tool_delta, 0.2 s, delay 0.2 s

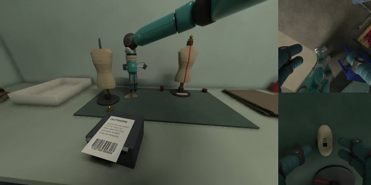R -40 190 506, 0 100 1, 23 1 -97, 43, tips 0 -31 145, 12 29 146, -12 30 146. L -419 -5 -398, 1 100 0, -45 1 89, 73, tips 0 46 145, 12 -44 147, -12 -44 147. Base. Head -52 24. Camera 1055, 0 40 92, 100 0 0

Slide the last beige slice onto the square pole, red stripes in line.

R493500523500500500499t500500500i500500500m500500500 L500500500500500500499t500500500i500500500m500500500
